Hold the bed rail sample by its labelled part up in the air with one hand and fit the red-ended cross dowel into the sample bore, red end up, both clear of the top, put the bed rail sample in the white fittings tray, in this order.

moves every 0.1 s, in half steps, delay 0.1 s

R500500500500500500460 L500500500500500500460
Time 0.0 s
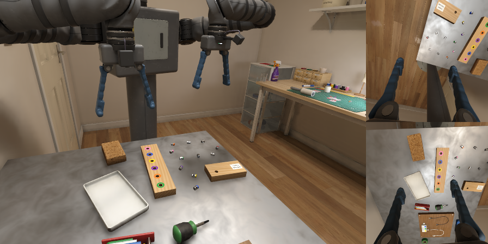C524 R465550381500600500588500548124e383498371 L530544435500600500413500452124e588479496

R516504501500506500460 L502506498500492500460
R542512502500516500460 L504514496500478500460
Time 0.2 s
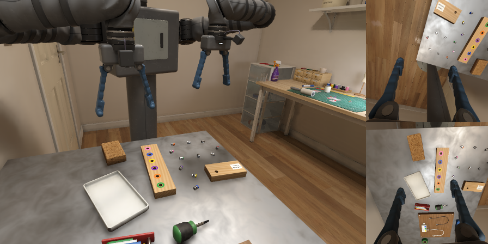C524 R465550381500600500588500548124e383498371 L530544435500600500413500451124e588479496

R576520503500532500500 L508522494500460500500
R606528505500548500474 L510528492500444500460
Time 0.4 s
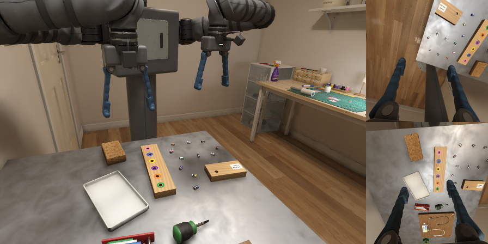C524 R468551382500600500590500544092e385499371 L530545435500600500416500446103e588479495

R626534508500560500500 L510530490500434500460
R636536508500570500500 L510530490500430500460
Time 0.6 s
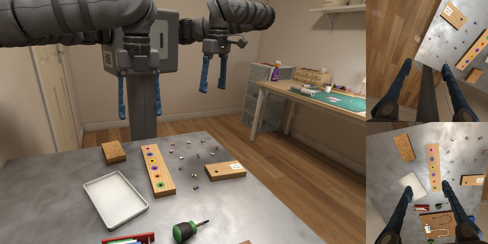C524 R476553382500600500595500532080e393500369 L531547434500600500425500434084e588481495

R638538508500574500500 L508528490500428500460
R636538508498578498500e634548506 L508528492500428500467
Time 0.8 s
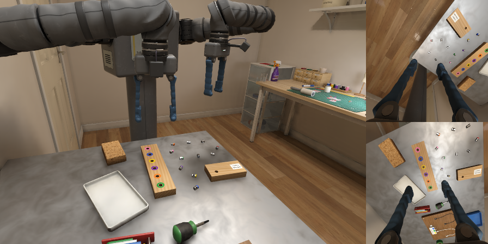C524 R487556383499600501599501513080e404503367 L532550433500600500439500421042e588484495

R634540508498578498500 L508526492498426500500
R630540508498580498500 L508526492498426500500
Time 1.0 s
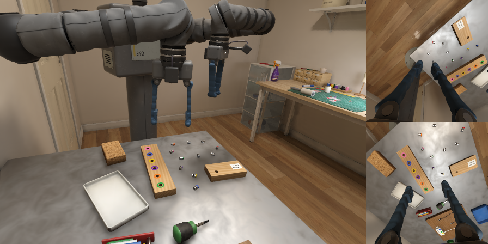C524 R498559383499600501600501492080e415506367 L533552433500600501456500410022e589486494

R624542508498580498500 L508524492498426500500
R622542507498580498500 L508524492500428500500
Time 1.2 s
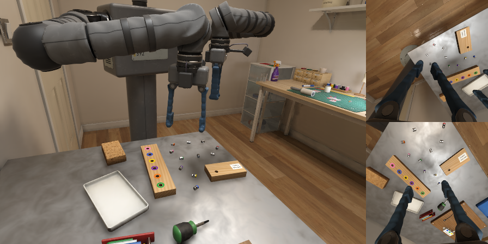C524 R508562384499600501596501471080e425509369 L533554432500600500476500403022e589488494

R618544505498580498500e605524535 L508524492500428500500e502538498
R616546505498580498500e600514539 L508526492500428500500
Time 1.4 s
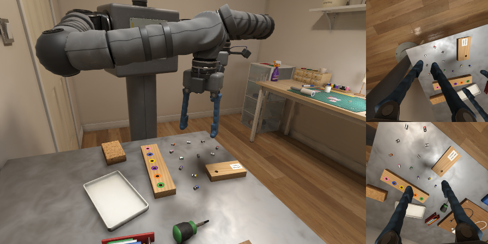C524 R518566384499600501587501451080e434512371 L534556431500600500495500400022e589491494

R610552505498580498500e596512542 L508526492500426500500
R608556505498578498500e594512546 L508526492500426500500
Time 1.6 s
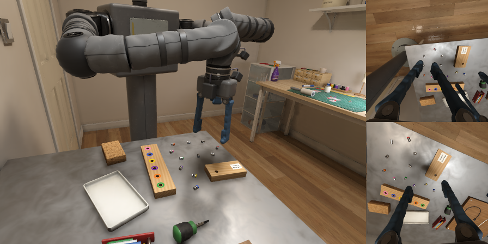C524 R527570385499600501574502433080e443514374 L535558431500600500515500401022e589494494

R602566505498578498500e590522552 L508528492500426500500
R596576504498578498500e586524556 L510530490498426500500
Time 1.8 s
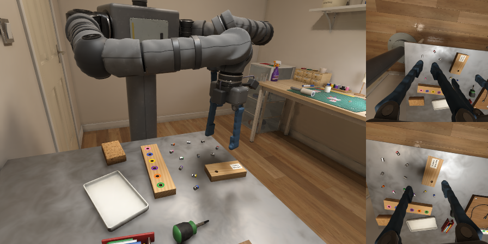C524 R535574385499600501558502419080e451515378 L535560430500600501535501406022e589497494

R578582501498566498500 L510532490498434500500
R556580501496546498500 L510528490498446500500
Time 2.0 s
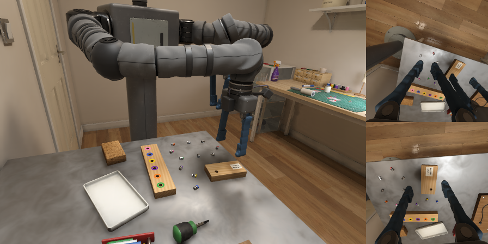C524 R543580386499600501539502408080e458516383 L536562429500600500553500415022e589500494

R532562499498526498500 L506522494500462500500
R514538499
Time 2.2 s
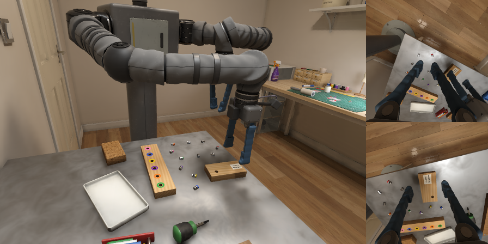C524 R547586386499600501527501404080e464519387 L537564429500600500565500424022e589503494

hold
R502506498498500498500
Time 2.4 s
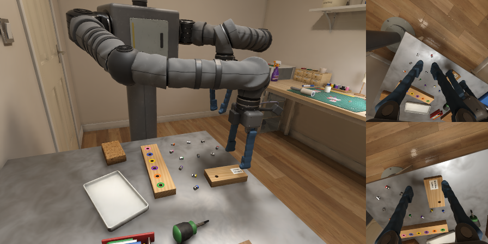C524 R548589386499600501525501403080e465521389 L537566429500600500570500428022e589504494

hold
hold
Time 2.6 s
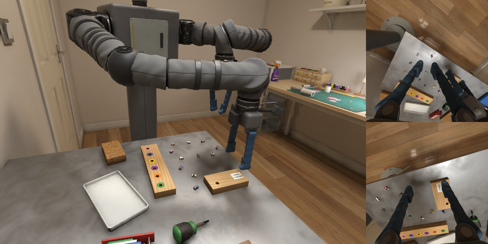C524 R548590386500600500525500403080e465521389 L537566429500600500570500429022e589504494

R498500490500498500500 L504524496500492500500
R495498480500496500500 L508548492500482500500
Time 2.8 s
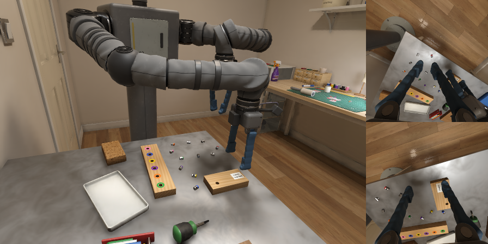C524 R548590386500600500525500403080e465521389 L537566429500600500570500429022e589504494

R494498466500494500500 L511580488500468500500
R490498458500490500500 L513602485500460500500
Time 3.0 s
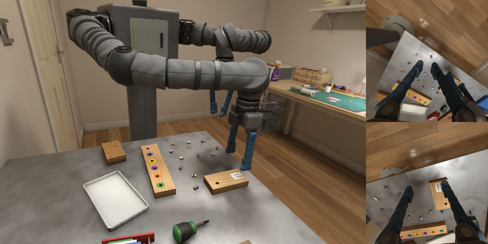C524 R548590384500600500526500403080e465521389 L538570428500600500574500432022e589506494

R490498454500490500500 L513616485500454500500
R490500454500490500500 L513620487500452500500
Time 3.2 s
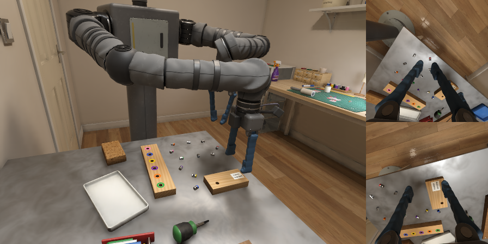C524 R547589381500600500528500404080e464520388 L539578427500600500581501441022e588511494

R492500462500492500500 L510604490498460500500
R493500472500494500500 L508584492498470498500e486562507
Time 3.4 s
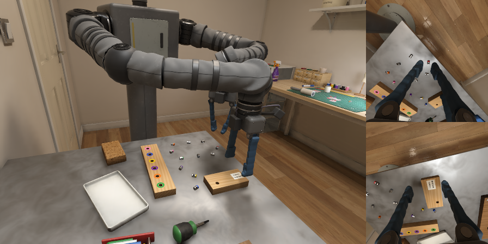C524 R546589377500600500531500405080e464520387 L540587425499600501588501452022e587517494

R497500482 L504552496498482498500
hold
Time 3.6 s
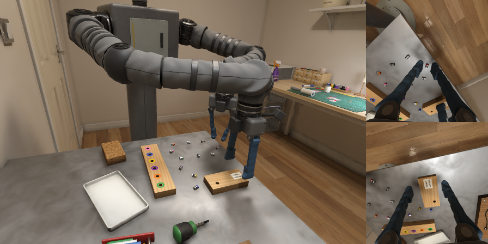C524 R546589375500600500533500405080e464519387 L541594425500600500591500459022e586522495

hold
hold
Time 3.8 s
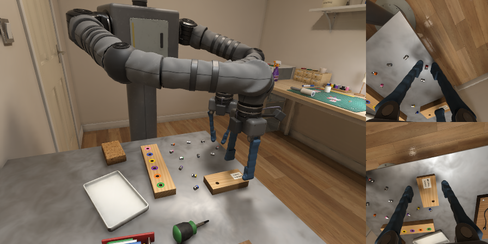C524 R546589374500600500533500406080e464519387 L541596425500600500592500462022e585525495

hold
R500514502 L502510500500510500500
R500528502 L504518500500518500500
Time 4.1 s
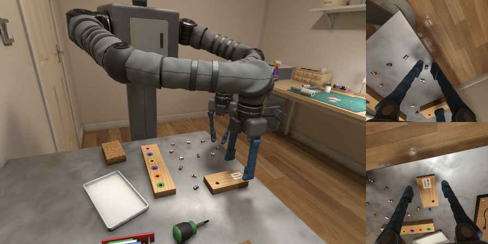C524 R546589374500600500533500406080e464519387 L541596425500600500592500462022e585525495

R500542502 L504526500
R500546500 L502528500500510500500
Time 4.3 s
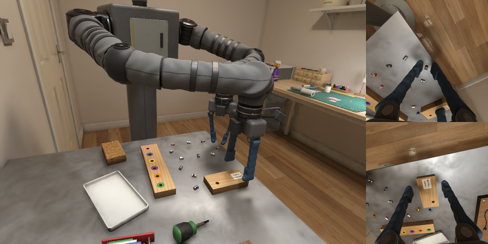C524 R546591374500600500533500406080e464520387 L541597425500600500591500458022e585525495

R500540500 L500526500
R500534500 L500522500
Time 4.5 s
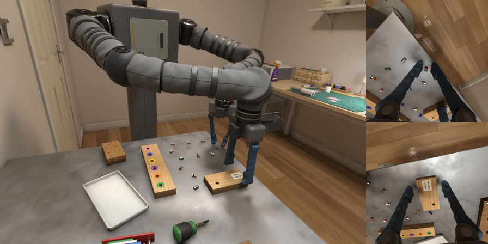C524 R546595374500600500533501406080e464522388 L541599425500600500589500455022e585526495

R498524500 L500516498
R500518500 L500510498
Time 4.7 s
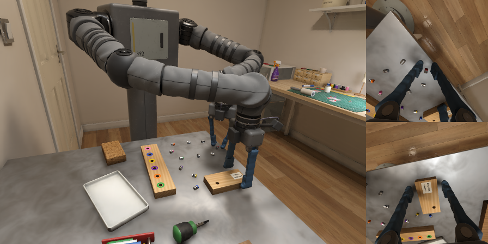C524 R546597374500600500533500406080e464523389 L541601425500600500589500455022e585527495

L500506500
hold
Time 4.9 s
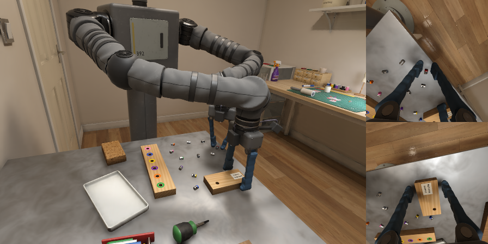C524 R546599374500600500533500406080e464524389 L541602425500600500589500455022e585527495

hold
hold
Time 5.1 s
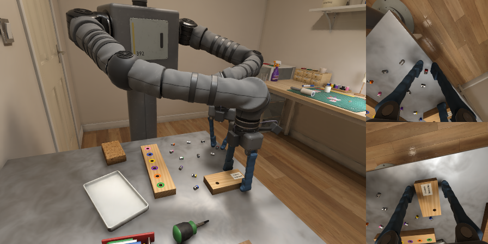C524 R546600374500600500533500406080e465524390 L541602425500600500589500455022e585527495

R500500500500500500468 L500506500500500500490
L500506500500500500490
L500506500500500500490
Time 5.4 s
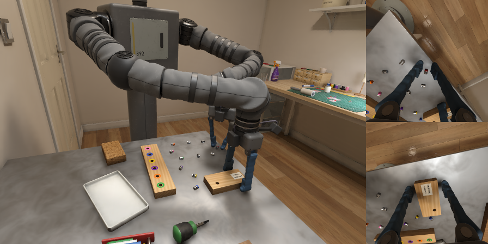C524 R546600374500600500533500406080e465524390 L541602425500600500589500455022e585527495

L500504500500500500491
L500504500
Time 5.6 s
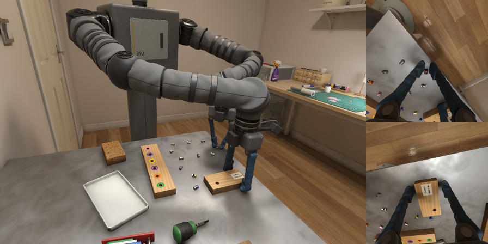C524 R546600374500600500533500406076e464524390 L541602425500600500589500454009e585527495

hold
hold
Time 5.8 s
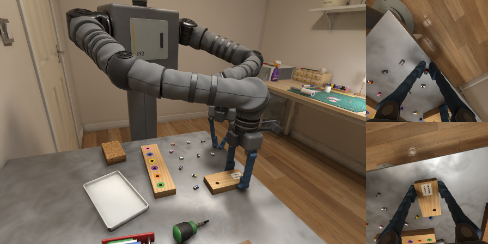C524 R546600374500600500533500406059e464524390 L541602425500600500589500454008e585528495

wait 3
R498480500 L496476498
R496460500500502500500 L490448496498504500500
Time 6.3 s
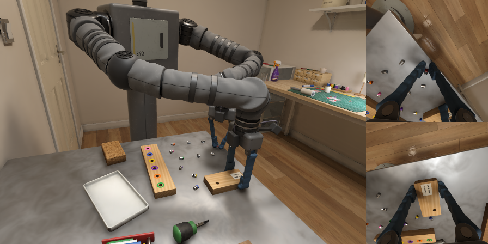C524 R546600374500600500533500406059e464524390 L541602425500600500589500454008e585528495

R488432497502512502500 L477410487492518492500
R480416499504526506500 L463386480485534485500
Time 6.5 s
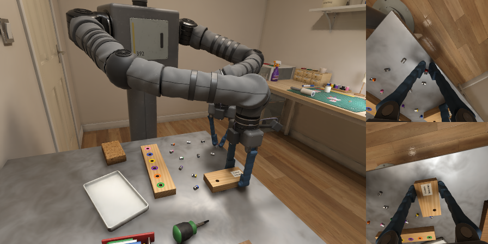C524 R545596374500600500532500405059e464523389 L540598424500600499589500454008e585526495

R472410499506538508500e487458479 L449374474481548475500
R464414496508548510500 L441372469477556471500
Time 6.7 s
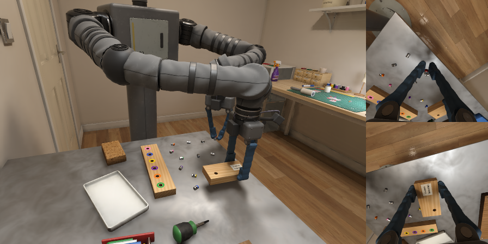C524 R544590374499600501525501403059e463520387 L537589423504600495584493445008e586521493

R460422496507552512500 L435374465480562465500
R458430496507556514500 L434378461480564461500
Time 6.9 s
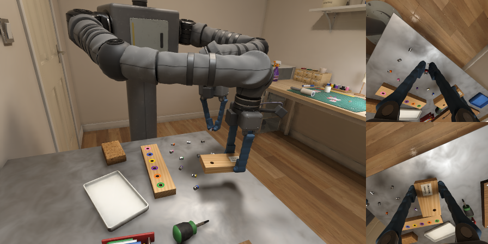C524 R541583374497600503512504401059e461517385 L532579420511599487573483434008e585513488

R458434496505556516500 L432382459482564457500e450386420
R456440496503556516500 L432386459484564455500e437380421
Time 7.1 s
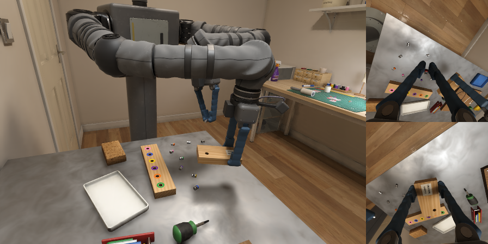C524 R538577373494600506497506400059e460514383 L527569417519596479558472423008e583505482

R454442496503554516500 L432392457486562453500e421360424
R452446496503554516500 L432396455488560449500
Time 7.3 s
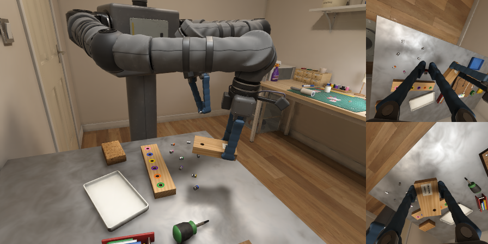C524 R534573373490599508481506402059e459511382 L522560414526592471540462417008e578495476

R452446496503554518500 L434400455492558446500
R452446496501554518500e481458485 L436402455495556444500
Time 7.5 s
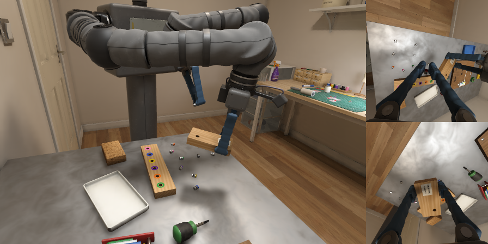C524 R531568373488599511467506406059e457509381 L516552410533587463520455413008e572484470

R450448496501554520500 L438406453495554442500
R448446496499554520500 L440412449497552440500
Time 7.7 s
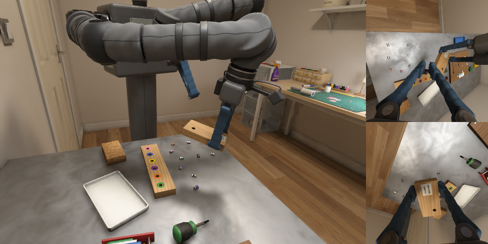C524 R527564372485598513453504412059e455506379 L512544406540580456499452412008e563473465

R446446496499554520500e475454485 L442416447499550438500e379406471
R446442494497554520500e473450485 L446422446501546436500e377416478
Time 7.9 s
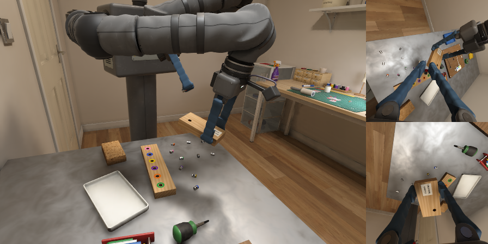C524 R523560372482597515440501420059e453503378 L507537402546573449478453414008e554463462

R444440494497552522500 L450428444501542434500e377426484
R440436493497552522500 L459434442503540432500e372432490
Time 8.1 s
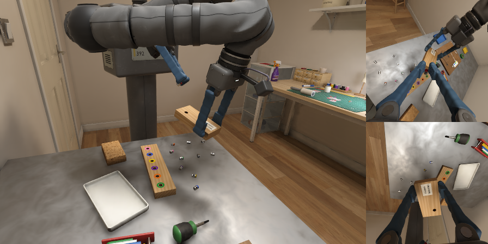C524 R518556372479596517429497430059e451499377 L503531398551564443460459418008e544456460

R436430495497550522500e466440488 L469446435505536428500e376446492
R436426493497548522500e462436488 L481458431505534430500e386462493
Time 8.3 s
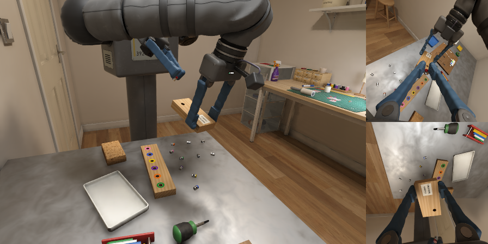C524 R514551371476595520420492441059e449496376 L499526393556555438444469423008e534451459

R444432495497536518500e466436492 L497480434505526442500e423492487
R458444496497524512500e472446497 L509496442504518458500e461514482
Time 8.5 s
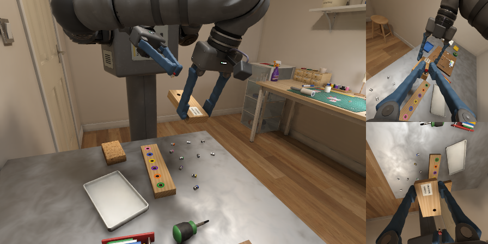C524 R509545371474594522413487452059e445491374 L498522388560545433433482428008e524447459

R474466497e482462499 L514504461501510476500e489520483
R486482497 Le498514490
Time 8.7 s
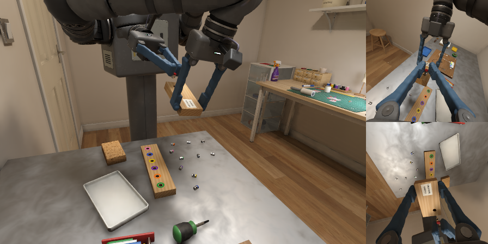C524 R505540370472593523411484458059e443486374 L499522383561539431428491431008e520447457

hold
hold
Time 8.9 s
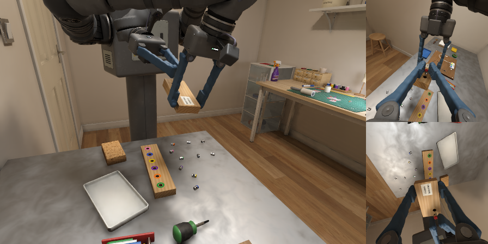C524 R504539370472593523410483459059e442484374 L499523382562537430427493432008e520449456

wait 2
L498506500
L496510502
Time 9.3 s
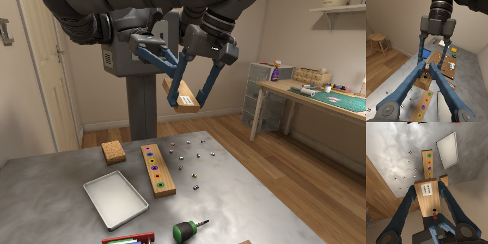C524 R504539370472593523411483459059e441483374 L499523382561536430427493432008e520449456

L494514502e496512492
L496512502e502516490
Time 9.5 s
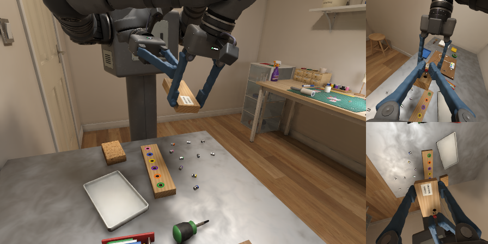C524 R504539370472593523411483459059e441483374 L499523382561537430427493432008e519449456

L496510502e504514492
L498508502
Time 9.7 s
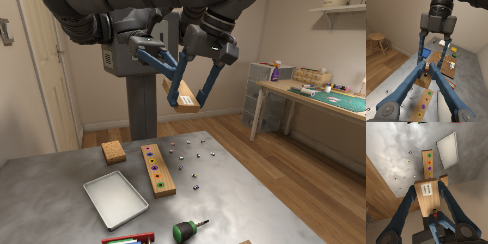C524 R504539370472593523411483459059e441483374 L499524382561536430427493432008e519450455

L498506502
L498506502
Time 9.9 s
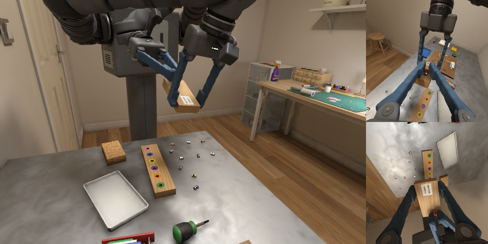C524 R504539370472593523411483459059e441483374 L499525382561537430427493432008e520451455

L498508502
L498508502
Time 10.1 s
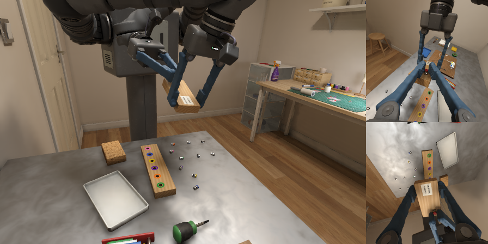C524 R504539370472593523411483459059e441483374 L498526382561537430427493432008e520452455

L498508502
hold
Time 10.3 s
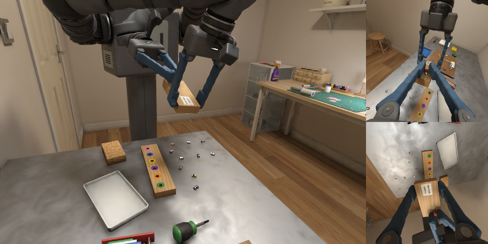C524 R504539370472593523411483459059e441484374 L498526382561536430427493432008e519452454

hold
hold
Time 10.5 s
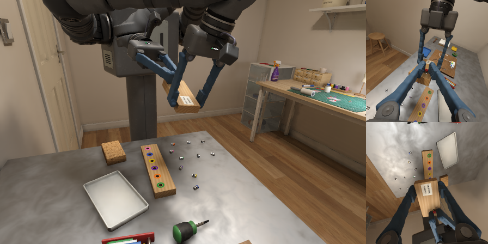C524 R504539370472593523411483459059e441484374 L498527382561536430427493432008e519452454

L500500500500500500511
hold
hold
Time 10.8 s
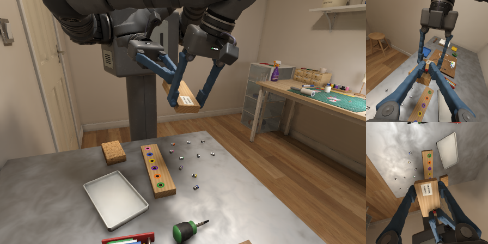C524 R504539370472593523411483459059e441484374 L498527382561537430427493432008e519452454

hold
hold
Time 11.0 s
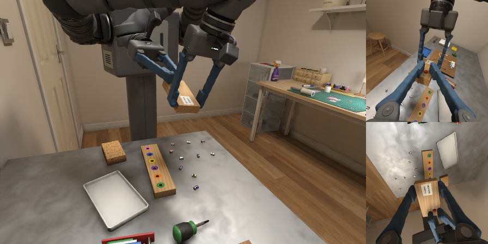C524 R504539370472593523410483459059e441484374 L498527382561536430427493432019e519452454

hold
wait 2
L491480514e504494504
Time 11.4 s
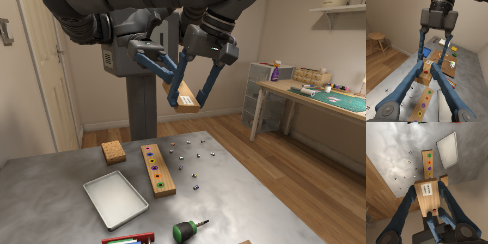C524 R504539370472593523411483459059e441484374 L498527382561536430427493432020e519452454

R498502498 L483456527
R486518489500498498500 L476424545
